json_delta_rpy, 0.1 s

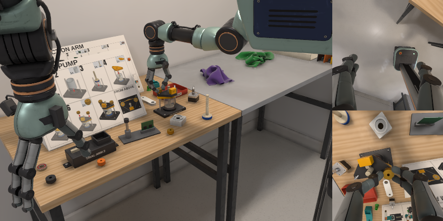R 569 -370 118, 0 0 -100, 55 84 0, 17, tips 0 -17 145, 12 16 146, -12 17 147. L 376 357 265, 0 0 -100, 0 -100 0, 126, tips 0 75 145, 12 -74 147, -12 -74 147. Base. Camera 4 639 586, 42 -79 -45, -89 -45 -5

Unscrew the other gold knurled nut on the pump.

{"right": {"position": {"x": 0.3, "y": -0.5, "z": 0.1}, "rotation": {"roll": 0.1, "pitch": 0.2, "yaw": 11.5}, "grip": 0.02}}
